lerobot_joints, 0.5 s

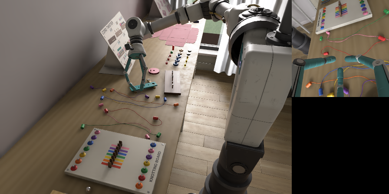R joints 90 70 -111 87 -45 79 -141, 433 -256 96, -31 63 -72, 71 -35 -61, 26, tips 0 -19 199, 16 10 200, -17 10 200. Torso joints 337. Base. Camera 114 502 645, 28 -76 -59, -93 -36 1
{"j1.pos": 90.0, "j2.pos": 69.5, "j3.pos": -110.7, "j4.pos": 87.2, "j5.pos": -45.5, "j6.pos": 79.1, "j7.pos": -140.7, "grip.pos": 15, "thumb_x.pos": 0.0, "thumb_y.pos": -19.4, "thumb_z.pos": 199.2, "index_x.pos": 16.4, "index_y.pos": 9.5, "index_z.pos": 199.6, "middle_x.pos": -16.9, "middle_y.pos": 9.6, "middle_z.pos": 199.8, "t1.pos": 336.9, "forward.pos": 0.0, "left.pos": 0.0, "turn_left.pos": 0.0}

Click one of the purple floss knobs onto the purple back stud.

{"j1.pos": 97.7, "j2.pos": 62.8, "j3.pos": -113.1, "j4.pos": 84.6, "j5.pos": -60.0, "j6.pos": 94.5, "j7.pos": -134.7, "grip.pos": 15, "thumb_x.pos": 0.0, "thumb_y.pos": -19.6, "thumb_z.pos": 199.3, "index_x.pos": 17.1, "index_y.pos": 9.7, "index_z.pos": 199.6, "middle_x.pos": -17.0, "middle_y.pos": 9.7, "middle_z.pos": 200.1, "t1.pos": 336.9, "forward.pos": 0.0, "left.pos": 0.0, "turn_left.pos": 0.0}
